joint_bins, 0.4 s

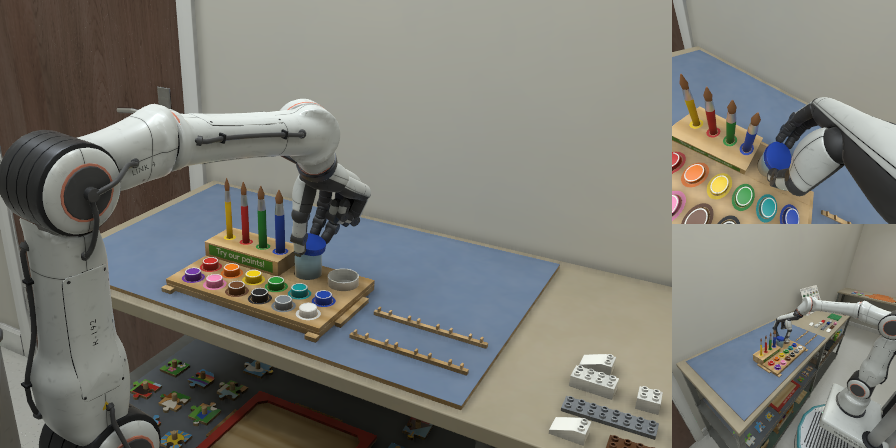R joints 14 -6 107 7 52 -28, 601 -40 104, 3 21 -98, 99 -11 1, 50, tips 21 26 177, 34 97 178, 9 97 178, -15 60 80, -31 60 72. Torso joints 307. Base. Camera -509 -580 677, 84 37 -41, 41 -91 1

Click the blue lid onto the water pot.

121 127 129 116 124 139 66 129 128 129 128 128 127 127 127 128 128 128 128 128 128 128 128 128 128 128
